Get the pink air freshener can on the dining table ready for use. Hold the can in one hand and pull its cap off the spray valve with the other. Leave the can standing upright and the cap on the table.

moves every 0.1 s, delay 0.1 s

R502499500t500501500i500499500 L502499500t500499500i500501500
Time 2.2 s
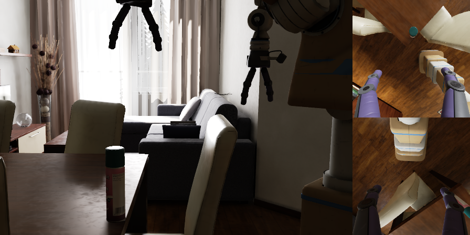C508 R564524542500600500429500430126t500426646i500574647e603439576 L476486493500600500571500570126t500575646i500426647e511416451

R501499500500499501500t500512500i500488500 L502502497501500501500t500488500i500512500
R499499500500498502500e501497498 L502508494504500502500i500512500e497504481
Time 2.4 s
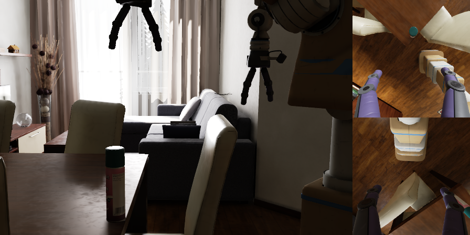C508 R564524542500600500429500429126t500427646i500572647e603439576 L476487493500600500571499570126t500573646i500427647e511416451

R497499499501497504500t500510499i500490499e502492496 L501518487508500503500t500490500i500511500e496509463
R495499499502495505500t500507499i500490499 L501529481511501505500t500493500i500511500e494519447
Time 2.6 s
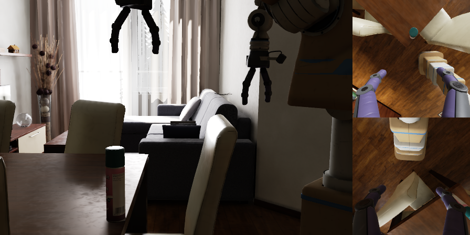C508 R563524542498600500430499428109t500437646i500562647e603438576 L475489491499600504571498570110t500563646i500437647e511417447

R492498499502492507500t500506500i500491500 L502536479514501506500t500494500i500509500
R489498500502491508500t500505500i500495500 L503540479517500507500t500495500i500504500
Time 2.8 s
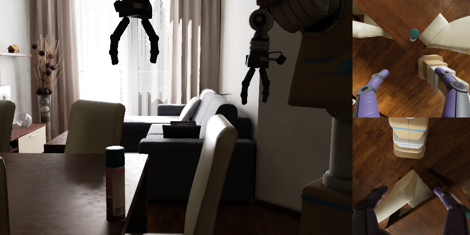C508 R562524541494600502434497425099t500441646i500557646e604436575 L475497487495599513572495569099t500559647i500443647e510421435

R488497501502490509500t500501500 L503540482517499507500t500496500i500499500
R487497501502489510500t500506501i500483500 L503540485516499507500t500495501i500515500e498582446
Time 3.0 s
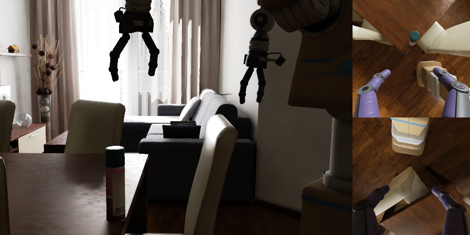C508 R558524541488599503440495420093t500444646i500554647e604436575 L475506482490596526572489569094t500556646i500446647e508431420

R487496502502490510500t500502500i500498500 L504536490515499507500t500499500i500502500
R487496501502491509500t500503500i500496500 L505531496512499507500t500498500i500504500e506591478
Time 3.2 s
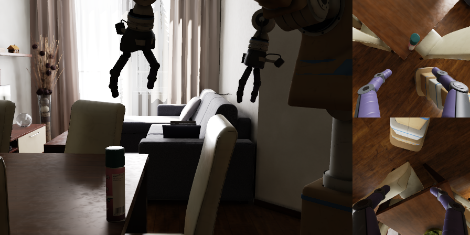C508 R555524542480598503447492415083t500447646i500546647e604435576 L475515480485591538572484567085t500553647i500452647e507448408

R488496500502491508500i500507500 L504526498509498506500t500500499i500495499e512565489
R487496501502490509500 L503526497508496505500e519548488
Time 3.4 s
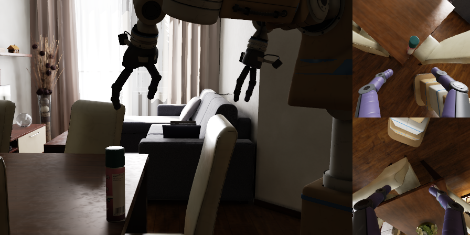C508 R551523542473596503455490411084t500448646i500548647e605435576 L475522480480586547572481566085t500552647i500451647e510475402

R484495501502488511500 L502527502509495506500e524539486
R481494501502487513500 L501527509509494508500e522529489
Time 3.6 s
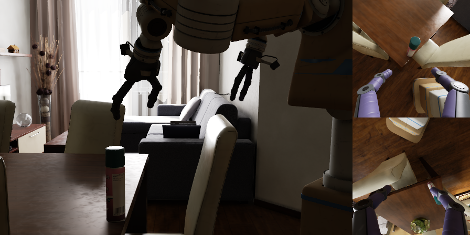C508 R548522542467594502462489408087t500448646i500551647e605435577 L475527480476583550571479567087t500553646i500449647e512480400

R480493501503487513500 L499525516507493508500
R480494501503487513500 L497523523505493507500
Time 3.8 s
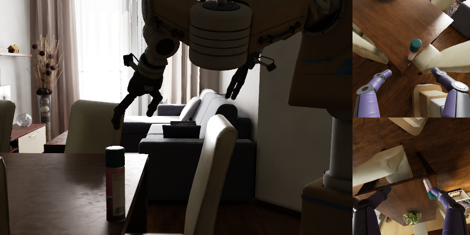C508 R543521542458591500472488405087t500448646i500552647e606435579 L475533482469578554569479569088t500553646i500448646e517487398

R480494502503487513500 L494520530502493507500e487502512
R482495502502487512500 L492518531500493507500e481505522
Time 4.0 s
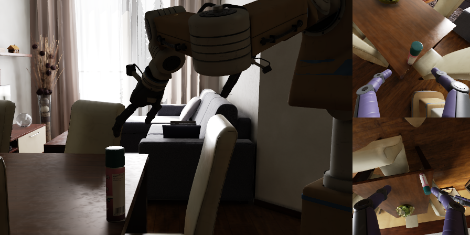C508 R537519542448586498485488402088t500448646i500552647e607436581 L473539490461575554566481573088t500553646i500448646e515489400

R485496501502488510500 L491515530498493506500e481519531
R488496501502491509500 L491512529497494505500e486533538
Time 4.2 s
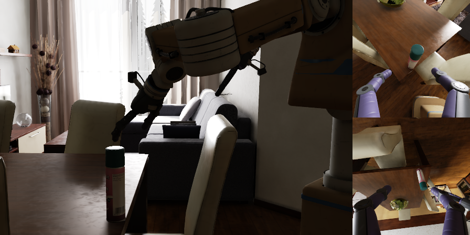C508 R534519543444583494493489401088t500448646i500552647e607437582 L471543494456574551563484576088t500553646i500448646e513490403

R489497500502491509500 L490511530496495505500
R489498500501491509500 L488511533494495505500
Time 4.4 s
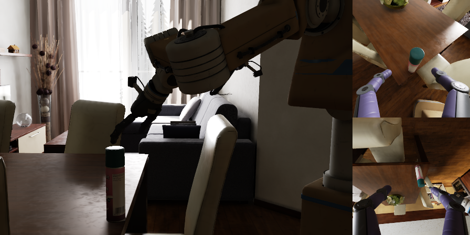C508 R531518543439579492501490400088t500448646i500552647e608438584 L469545501452573548560488579088t500553646i500448646e510497411

R490498501501492508500 L487511534493494504500
R493498501501493507500 L490509529493496503500
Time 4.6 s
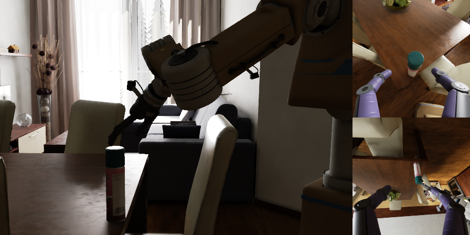C508 R528518543435575489508492401088t500448646i500552647e608440586 L466548508448574542557494582088t500553646i500448646e508504421

R496499500501495505500 L494505518494498501500
L498501506
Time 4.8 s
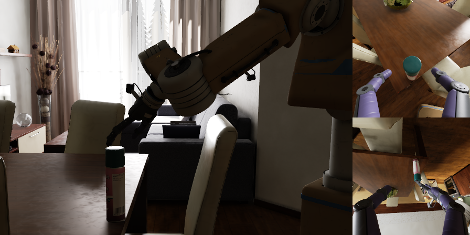C508 R526518543432572486513493401088t500448646i500552647e608441588 L464551514446575537556499583088t500553646i500448646e507508432

L500499500
L501498499
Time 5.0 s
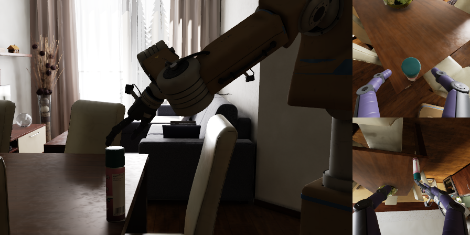C508 R525518543432572486514494401088t500448646i500552647e609442588 L463551515446576536555500583088t500553646i500448646e506509435

hold
hold
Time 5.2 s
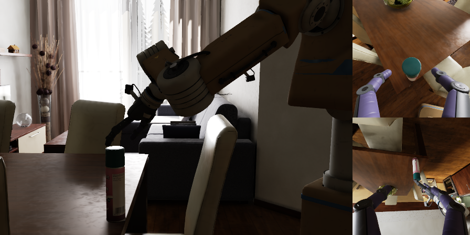C508 R526518543432572486514494401088t500448646i500552647e609442588 L463551515445576536555500583088t500553646i500448646e506509435

hold
R503498500 L503497500
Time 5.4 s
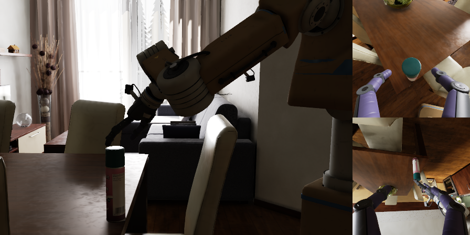C508 R526518543432572486514494401088t500448646i500552647e609442588 L463551515445576536555500583088t500553646i500448646e506509436

R503497500 L503496499
R503497500 L503496500
